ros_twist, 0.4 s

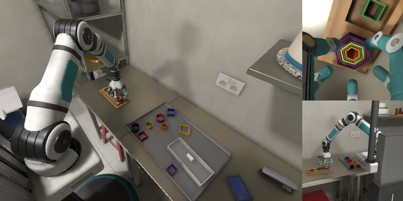R 506 385 864, 0 0 -100, 88 -48 0, 68, tips 0 -41 146, 39 -13 146, 25 34 146, -25 34 147, -39 -13 146. Base. Camera 140 -377 1595, 49 54 -69, 76 -65 3

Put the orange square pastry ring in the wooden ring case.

twist: {linear: {x: 0.026, y: -0.126, z: 0.124}, angular: {x: 0.00, y: -0.01, z: -0.19}}
gripper: {position: 0.069}
thumb: {thumb_x: 0.000, thumb_y: 0.000, thumb_z: 0.000}
index: {index_x: 0.000, index_y: 0.000, index_z: 0.000}
middle: {middle_x: 0.000, middle_y: 0.000, middle_z: 0.000}
ring: {ring_x: 0.000, ring_y: 0.000, ring_z: 0.000}
little: {little_x: -0.003, little_y: 0.000, little_z: 0.000}
cmd_vel: {linear: {x: 0.000, y: 0.000}, angular: {z: 0.000}}
